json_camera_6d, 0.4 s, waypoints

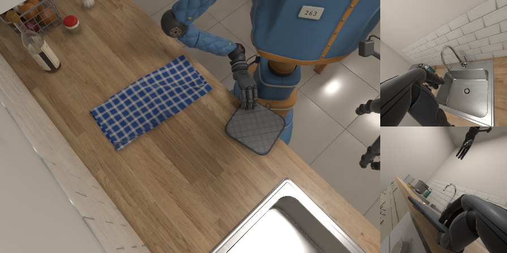R 236 -88 1093, 12 92 38, 10 37 -92, 17, tips 17 33 122, 25 65 124, 6 67 124, -14 63 121. L 366 20 573, 0 39 92, 7 -92 39, 96, tips 17 13 122, 29 -105 124, 6 -107 125, -18 -107 121. Camera 990, 0 -38 -92
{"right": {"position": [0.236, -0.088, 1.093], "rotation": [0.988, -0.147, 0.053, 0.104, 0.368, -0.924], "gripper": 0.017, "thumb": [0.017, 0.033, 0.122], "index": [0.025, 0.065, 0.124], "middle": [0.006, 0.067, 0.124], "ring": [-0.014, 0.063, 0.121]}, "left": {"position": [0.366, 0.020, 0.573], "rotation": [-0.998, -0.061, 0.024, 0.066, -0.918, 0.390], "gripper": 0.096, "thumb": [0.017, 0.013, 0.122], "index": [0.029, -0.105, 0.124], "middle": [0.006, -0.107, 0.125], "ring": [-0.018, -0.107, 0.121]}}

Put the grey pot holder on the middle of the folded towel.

{"right": {"position": [0.234, -0.090, 1.069], "rotation": [0.988, -0.147, 0.054, 0.107, 0.383, -0.918], "gripper": 0.000, "thumb": [0.019, 0.050, 0.116], "index": [0.024, 0.052, 0.120], "middle": [0.006, 0.059, 0.122], "ring": [-0.014, 0.062, 0.120]}, "left": {"position": [0.366, 0.021, 0.573], "rotation": [-0.998, -0.061, 0.024, 0.066, -0.918, 0.390], "gripper": 0.096, "thumb": [0.017, 0.013, 0.122], "index": [0.029, -0.107, 0.124], "middle": [0.006, -0.107, 0.125], "ring": [-0.018, -0.107, 0.121]}}
